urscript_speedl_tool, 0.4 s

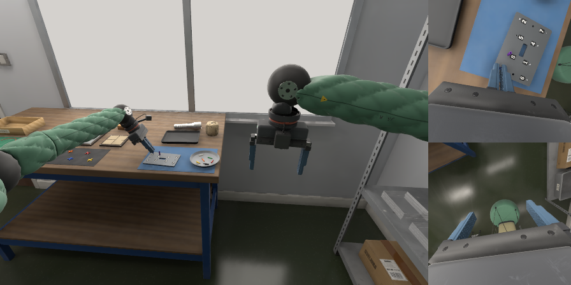R 160 320 464, 0 100 0, 98 0 -19, 110. L -301 522 900, 50 86 1, 2 0 -100, 4. Camera 550, 0 47 88, 100 0 0

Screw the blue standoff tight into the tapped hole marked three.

speedl(in_tool([0.001, 0.000, 0.001, 0.00, 0.00, 0.00]), a=5) # right
rq_move(0) # right
speedl(in_tool([-0.001, -0.003, -0.002, -0.67, 0.01, 1.13]), a=5) # left
rq_move(254) # left
